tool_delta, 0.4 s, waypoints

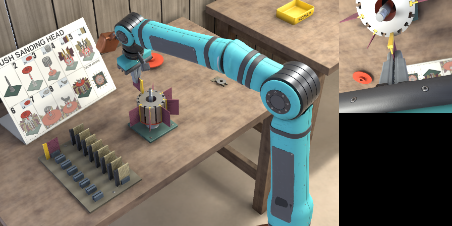R -140 1042 1397, -1 98 19, -75 12 -65, 1. Camera 2025, -2 65 76, 100 3 0

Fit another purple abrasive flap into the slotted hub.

R496497508490511500499
